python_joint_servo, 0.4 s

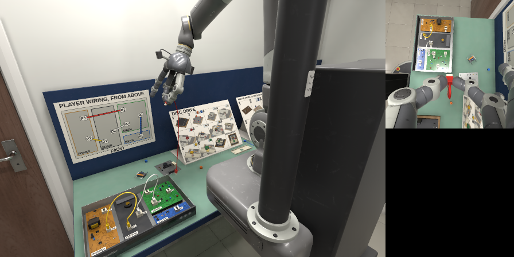R joints 6 -1 8 113 3 84 -35, 468 132 1217, -2 44 -90, 100 4 0, 7, tips 0 -16 175, 30 94 176, 0 15 177, -30 96 176. Torso joints 801. Base. Camera -227 402 1380, 82 -44 -37, -49 -87 -5
arm.servo_j([0.110, -0.017, 0.134, 1.968, 0.060, 1.469, -0.609])
arm.gripper.move(0.007)
arm.move_thumb(0.000, -0.016, 0.175)
arm.move_index(0.030, 0.094, 0.176)
arm.move_middle(0.000, 0.015, 0.177)
arm.move_ring(-0.030, 0.096, 0.176)
torso.move(0.801)
base.move(0.000, 0.000, 0.000)

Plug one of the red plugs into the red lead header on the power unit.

arm.gripper.move(0.000)
arm.move_thumb(0.000, 0.002, 0.166)
arm.move_index(0.030, 0.095, 0.176)
arm.move_middle(0.000, -0.015, 0.163)
